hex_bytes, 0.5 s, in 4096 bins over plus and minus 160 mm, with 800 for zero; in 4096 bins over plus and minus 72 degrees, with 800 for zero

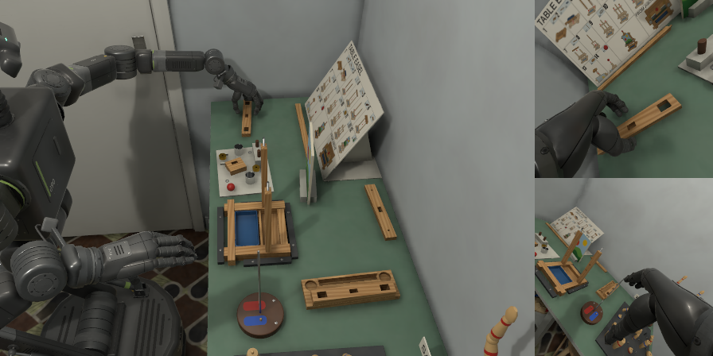R -201 708 479, 37 91 21, 79 -42 44, 96, tips 15 -12 123, 21 106 124, 4 106 125, -13 107 122, -28 104 102. L -79 985 1342, 0 100 0, -100 0 -1, 50, tips 15 -15 124, 24 -79 125, 6 -79 125, -10 -40 66, -21 -39 60. Base. Camera 1021, 0 71 71, 100 0 0

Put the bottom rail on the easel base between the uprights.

8008008008008008000008008008008008008008008008008008008008008008008177F791280E8008017BC800800800800800800800800800800800800800800800800800800
